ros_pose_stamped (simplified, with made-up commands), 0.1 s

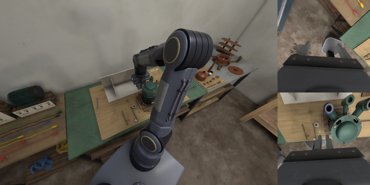R 347 -407 249, 1 0 -100, -34 -94 0, 13. L 436 400 324, -1 -1 -100, 26 -96 1, 92. Base. Head -46 52. Camera 25 -55 792, 43 -45 -78, -72 -69 0
right_pose: {position: {x: 0.3465, y: -0.4072, z: 0.2487}, orientation: {x: 0.985, y: -0.174, z: 0.003, w: 0.001}}
right_gripper: {position: 0.0135}
left_pose: {position: {x: 0.4358, y: 0.3998, z: 0.3243}, orientation: {x: 0.991, y: 0.133, z: -0.003, w: 0.004}}
left_gripper: {position: 0.0921}
base: {forward: 0.0000, left: 0.0000, turn_left: 0.000}
head: {pan: -0.808, tilt: 0.901}

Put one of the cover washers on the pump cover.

right_pose: {position: {x: 0.3078, y: -0.4425, z: 0.2566}, orientation: {x: 0.985, y: -0.175, z: -0.001, w: 0.001}}
right_gripper: {position: 0.0105}
left_pose: {position: {x: 0.4356, y: 0.3996, z: 0.3244}, orientation: {x: 0.991, y: 0.133, z: -0.003, w: 0.004}}
base: {forward: 0.0001, left: 0.0001, turn_left: 0.000}
